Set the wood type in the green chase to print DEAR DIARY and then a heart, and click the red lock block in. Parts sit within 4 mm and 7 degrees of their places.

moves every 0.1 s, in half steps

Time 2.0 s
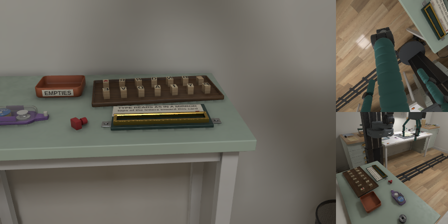C526 R472508345499600500489500599128e530424346

hold
R500504500
R500512500e500512500
R500524500e500526500
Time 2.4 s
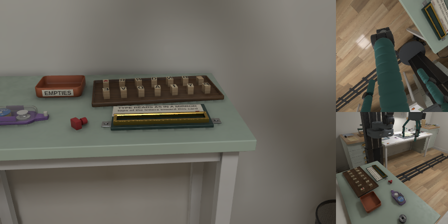C526 R472510345499600500489500599128e530425346

R500534500e500536500
R500544500e500540500
R500552500e498542499
R500548500e498542499
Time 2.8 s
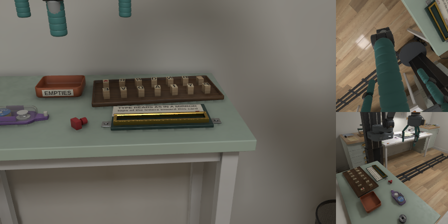C526 R472520345499600500489500599128e530434346

R500540500e500540500
R500540500e500540500
R500538500e500540500
R500538500e500540500
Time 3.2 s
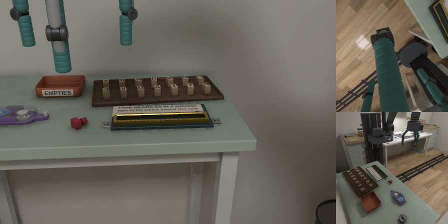C526 R472529345499600500489500599128e530443346

R500540500e500540500
R500538500e500540500
R500538500e500540500
R500538500e500540502
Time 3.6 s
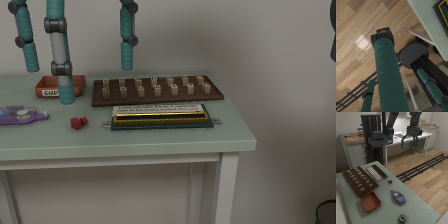C526 R472537345499600500489500599128e530451346

R500542500e500542500
R500542500e500542500
R500542500e500542500
R500542500e500542500
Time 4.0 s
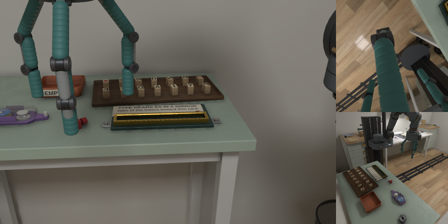C526 R472547345499600500489500599128e530461346

R500538500e500542500
R500530500e502540501
R500518500e502526501
hold
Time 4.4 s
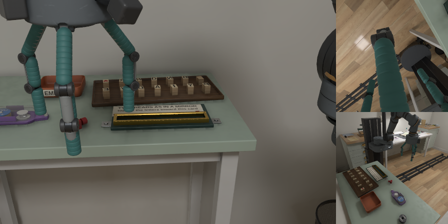C526 R472552345499600500489500599128e530469346

hold
hold
hold
hold
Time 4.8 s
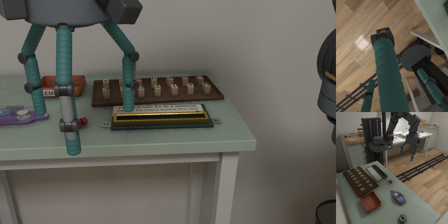C526 R472552345499600500489500599128e530468346

R503502520500498502497
R506504542499496504489
R511508567499492504500
R515510587500490506485
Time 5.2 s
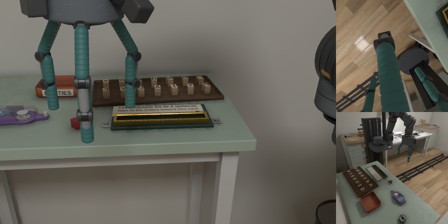C526 R473553356496600500485499599115e533467350

R517512601500490508500
R519512609500488510487
R517514611500488510500
R517514611500488510486
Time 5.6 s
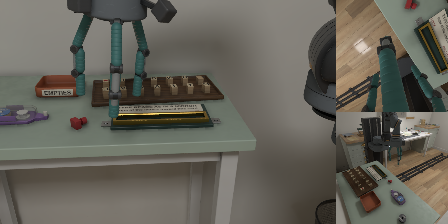C526 R476556377489599499477498597100e538464362

R517514611500488510500
R519512611502488510486
R519512611502488510500
R517512611502488510486
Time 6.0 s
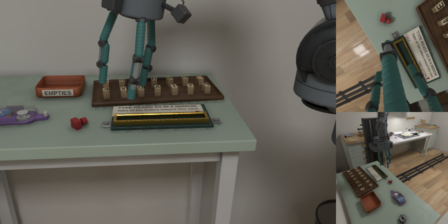C526 R480559405481598499467495594081e540464375

R517514611502488510500
R517514611502488510486
R517512611502488510500
R517512611502488510486
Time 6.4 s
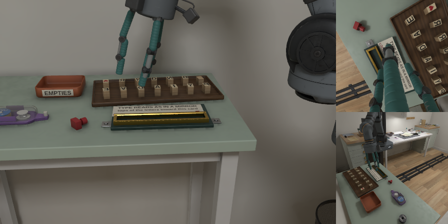C526 R484562429474597498459491591064e541466391

R518512613503488512500
R518512613505488511486
R517512611505488511500
R516514607505488511489
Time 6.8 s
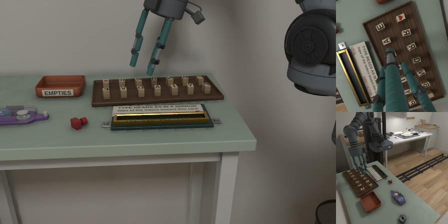C526 R488565454467594497451486586046e543470410

R514522598504490509500e507534570
R512532580504494509497
R505536546503496505500
R503532520
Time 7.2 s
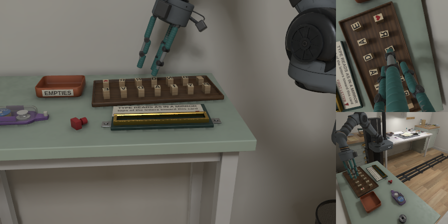C526 R490572469463593497448482583041e543478424

R501518504
R500506500
hold
hold
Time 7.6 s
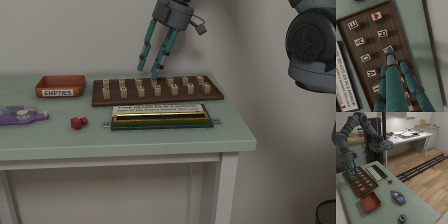C526 R490573469463593498448482583041e543479425

R502508500500502502500
R504514499
R504518501
R502518500
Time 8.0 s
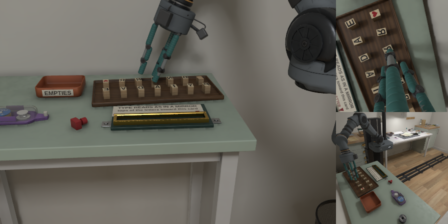C526 R491576469462593498449481584041e543479425

R502514500502500501500
R500508500502500501485
R500504500
R500504500
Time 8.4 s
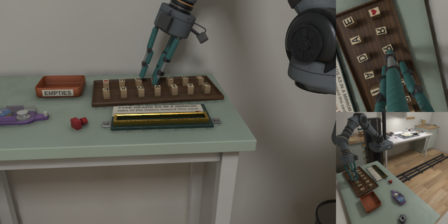C526 R491578469462592499449480584032e543480425

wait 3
R500500500500500500496
hold
hold
R500482500
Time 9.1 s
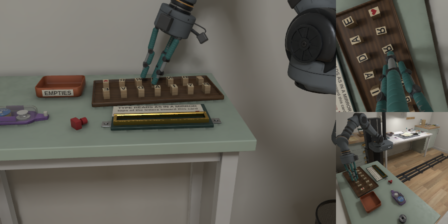C526 R491578469462592499449480584029e543480425

R501464498498504499500
R509452487492520494500
R514454474485540489500
R520472458479562483500
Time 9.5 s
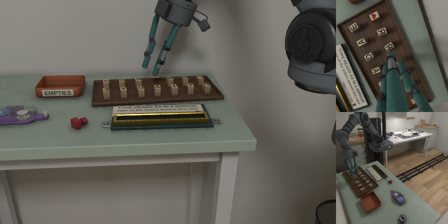C526 R492569466465594500462486592029e544475420

R527492450476576479500
R530502447478582477500
R530502447480584476500
R530502447484586477500
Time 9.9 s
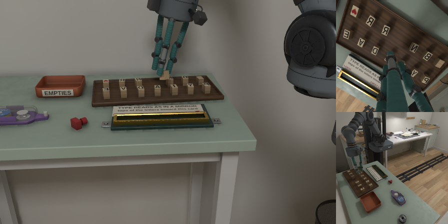C526 R499568455480598501521504598029e543472410

R530502445488588476500
R530500445492588477500
R530500447497586478500
R530502447499586478500
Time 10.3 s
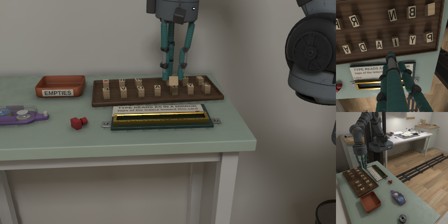C526 R505568444496600502577502564029e540470399

R530500447501588479500
R530500447507588478500
R530500445509588479500
R530500445514586480500
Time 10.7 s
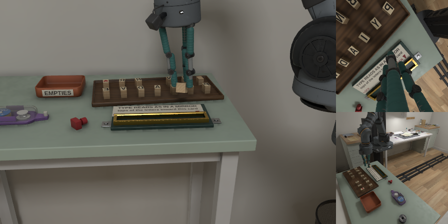C526 R512568432513599503599487503029e538469390

R528500448517586479500
R528500448519586479500
R528500448522582480500
R525506452525574484500
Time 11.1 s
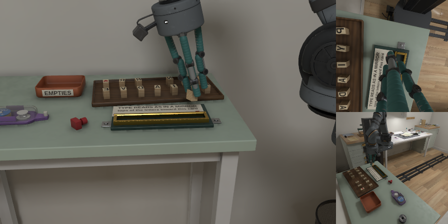C526 R519568421529596504578479441029e535470382

R523514461523562486500
R515522476514538490500
R506528490505516495500
R501520498
